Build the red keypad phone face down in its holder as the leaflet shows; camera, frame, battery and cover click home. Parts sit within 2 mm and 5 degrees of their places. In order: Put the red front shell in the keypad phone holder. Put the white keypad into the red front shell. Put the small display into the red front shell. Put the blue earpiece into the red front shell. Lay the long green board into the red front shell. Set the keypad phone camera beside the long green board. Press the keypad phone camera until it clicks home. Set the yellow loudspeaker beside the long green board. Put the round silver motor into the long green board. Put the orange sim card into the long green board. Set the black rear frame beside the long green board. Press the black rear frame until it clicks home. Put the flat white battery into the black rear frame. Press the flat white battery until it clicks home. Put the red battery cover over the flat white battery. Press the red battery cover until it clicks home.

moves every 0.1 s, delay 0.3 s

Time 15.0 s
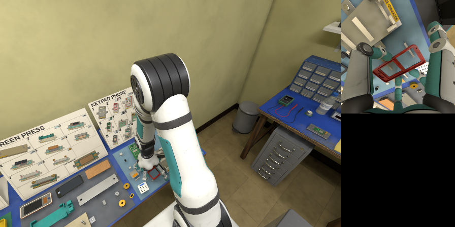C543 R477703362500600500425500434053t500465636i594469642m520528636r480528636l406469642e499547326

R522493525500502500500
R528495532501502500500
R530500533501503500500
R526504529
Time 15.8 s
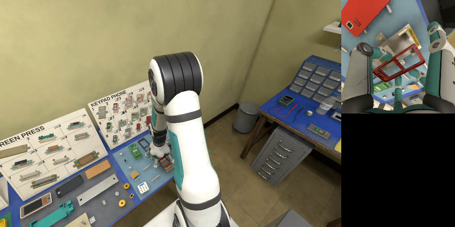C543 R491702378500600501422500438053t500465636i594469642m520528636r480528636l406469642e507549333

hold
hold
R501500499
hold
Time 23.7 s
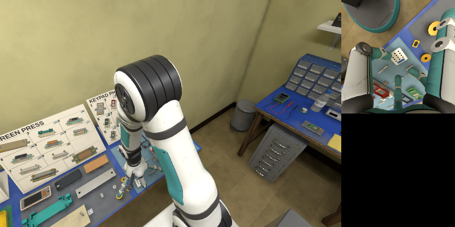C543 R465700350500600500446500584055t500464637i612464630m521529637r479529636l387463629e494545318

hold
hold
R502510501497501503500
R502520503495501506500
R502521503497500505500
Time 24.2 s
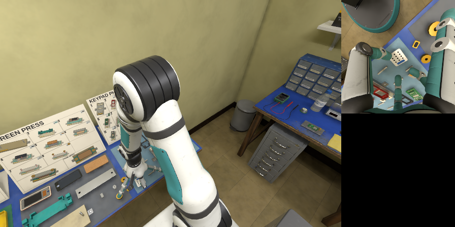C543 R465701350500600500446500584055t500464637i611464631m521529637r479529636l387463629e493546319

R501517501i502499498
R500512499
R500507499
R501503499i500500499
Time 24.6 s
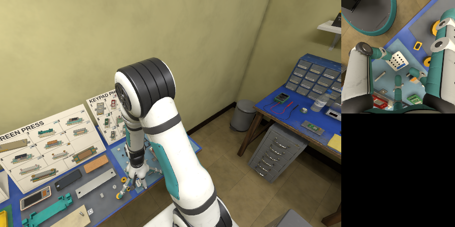C543 R465708351495600496447501585055t500464637i611464631m521529637r479529636l387463629e491550325

R501501500
R501500500
hold
Ri502499498
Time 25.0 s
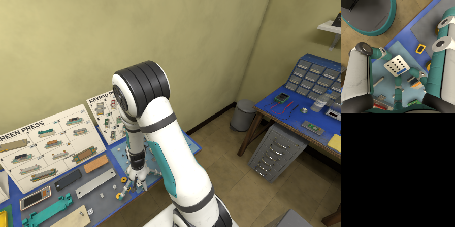C543 R464712351495600496447501585055t500464637i613463629m521529637r479529636l387463629e489553328

Ri502499498
Rr500500501
Ri504499496
Rt500502498m499498498r501498498
Rt500505496m497496496r503496496
R502499500
Rm497496498r503496498
Rt500499502m500499500r500499500l501500501
Rt500500501i501500499l505501504
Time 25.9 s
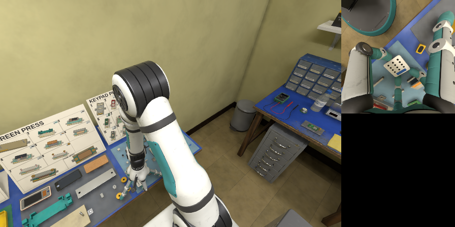C543 R464712351494600496447500585051t500466635i609465633m520527635r480527635l387463629e488553328

Rt500502500i500500499m499498499r500499499l506502505
R501496499t500504497i499500500m499498498l506502505
R501494499l506502505
R501491500i502499499l505502504
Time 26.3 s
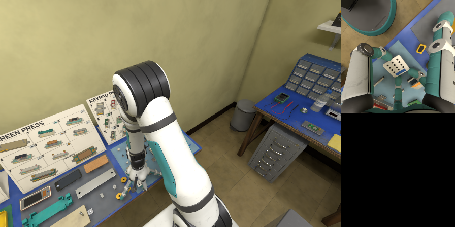C543 R465712351494600496447500585049t500466636i608465633m519526634r481525634l389464630e489553328

R501488500l504501503
R501487500
R502488499i500500499
R502489499i498501501
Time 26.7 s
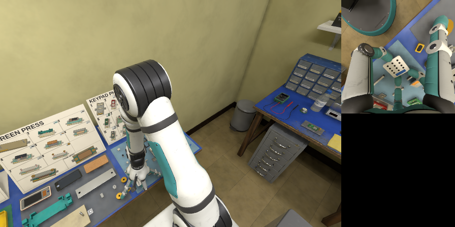C543 R465709351494600496446500584048t500467634i604466637m518526633r481525633l396466636e490551327

R501490500i496501503m500498500
hold
R501497500
hold
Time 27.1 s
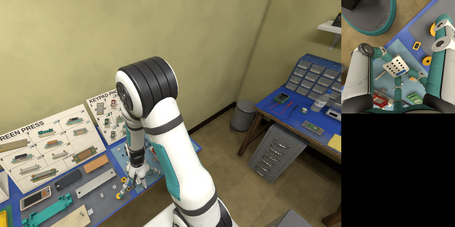C543 R465704351494600496447500585048t500467634i605466636m518526633r481525633l398466638e493548323

hold
R501505499501496500500
R500510498502492499500
R500511498502491498500
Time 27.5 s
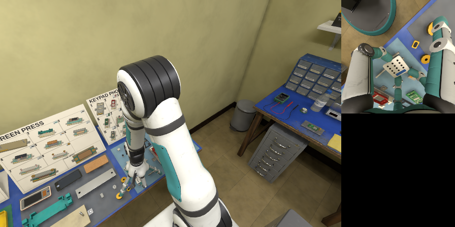C543 R465703351494600496447500585048t500467634i602466638m519526633r481526633l398466638e494547322

R500509498501493499500
R501509498501496500500
R502510500
R502509500500500500500
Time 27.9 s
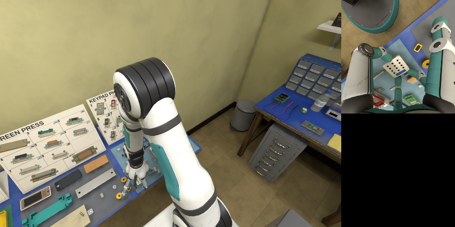C543 R464706351496600498439500579048t500467634i602466638m519526633r481526633l398466638e491549324

R501506500
R501503499
hold
hold
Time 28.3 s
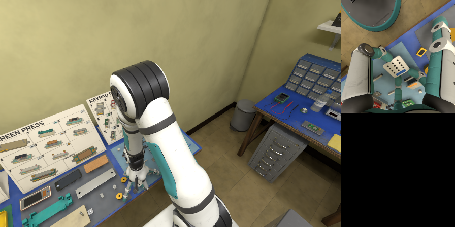C543 R464711350497600498436500577048t500467634i602466638m519526633r481526633l398466638e488552327

R501500500
hold
hold
Rt500502499m500498499r500499500
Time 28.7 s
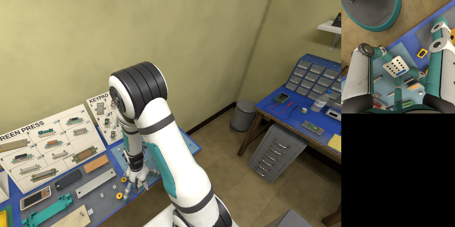C543 R464712350497600498436500577048t500467634i602466638m519526633r481526633l397466637e487552327

R501498500t500501500m500499500l501500500
R501497500t500500501m500500501r500501500l500500501
R502496500t500499501m501501501
R502496500m501501502r499501501
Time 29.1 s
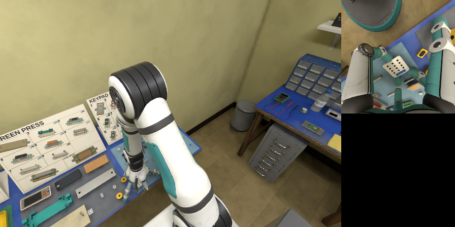C543 R464712350498600498436500577048t500467634i602466638m519526633r481526633l397466637e487552327

R501495500m501501502r499501501
R501492499t500499501m501502502r498502502
R501490499t500499502i504499497r498502503l496499497
R501489500i507498494l494498495
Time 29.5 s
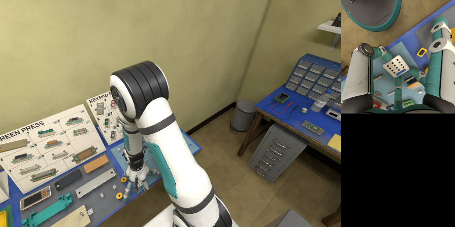C543 R464711350497600498436499577051t500466635i602466638m520527635r481527633l397466637e488552326

R501489500i508498493l494498495
R501491500i507498494
R501493500l496499497
R501496500i503499498l496499496
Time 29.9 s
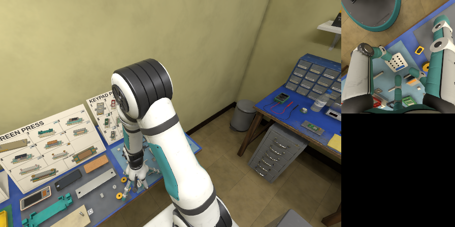C543 R464707350497600498436499577054t500465637i605466636m520528636r479529636l394465635e490549324

hold
hold
R502500500501503498500
R502502501502507497500l499500499
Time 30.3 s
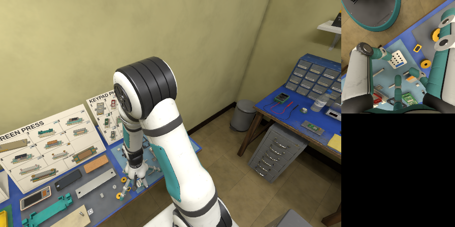C543 R464704350497600498436500577055t500465637i612464630m520529636r479529637l390464632e492547322

R502508500
R502513500501502499500
R502512500
R501508500500500500500
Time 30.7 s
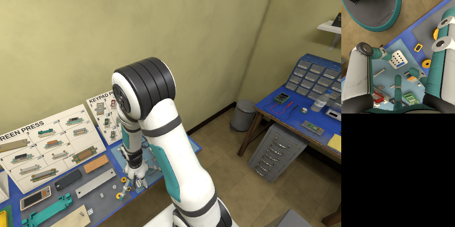C543 R465705351499600499440500580055t500465637i613463629m520529636r479529637l388464629e491548322

R501504499
R501501499
hold
hold
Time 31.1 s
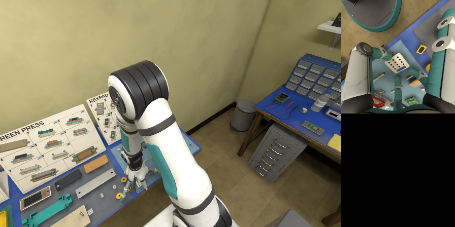C543 R465710351500600500442500581055t500465637i613463629m520529636r479529637l387464629e488551325

hold
Rt500503496m498497496r502497496
Rt500504496m497496496r503496496
Rm497496497r503496497
Rm498496499r503496499
Rt500501499m497496499
Rt500500501m497496500
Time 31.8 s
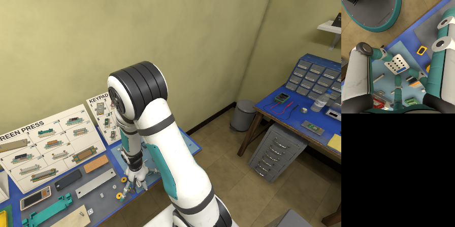C543 R465710351500600500442500581049t500468634i613463629m519526634r481527634l387464629e487551325

Rt500498502m497496500r500499499
Rm497496500
Rm497496500
Rt500499500m497496500
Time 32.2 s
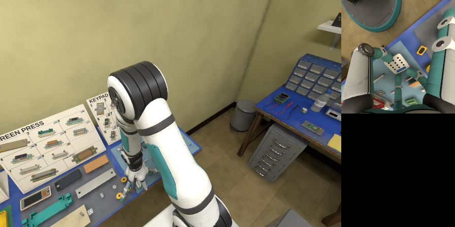C543 R465710351500600500442500581043t500468634i613463629m516522632r482524634l387464629e487551325

Rm497496500
Rm497496500
Rm497496500
Rm497496500
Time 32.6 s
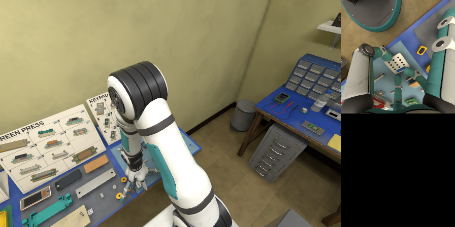C543 R465710351500600500442500581040t500466635i613463629m512517633r483523632l387464629e487551325

Rm497496500
Rm497496500
Rm497496500
Rm497496500
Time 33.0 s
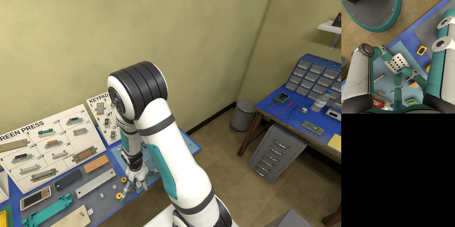C543 R465710351500600500442500581037t500466635i613463629m509513633r483523632l387464629e487551325

Rm497495500
Rm496495501
Rt500504497m499499498r501499499l501500501
Rt500505496i497501502m500500498r502498499l504501503
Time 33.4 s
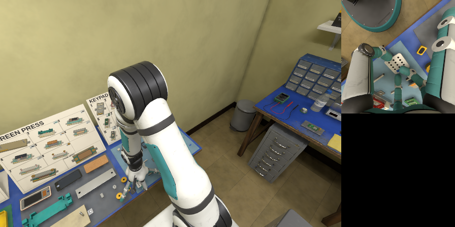C543 R465710351500600500442500581033t500466635i613463629m506508633r483523632l387464629e487551325

Rt500504497i496501504l505501504
Ri496501504l505502504
Rt500499501i503499497m500500501r500500501l497499498
Rt500502501m498497503r502498501
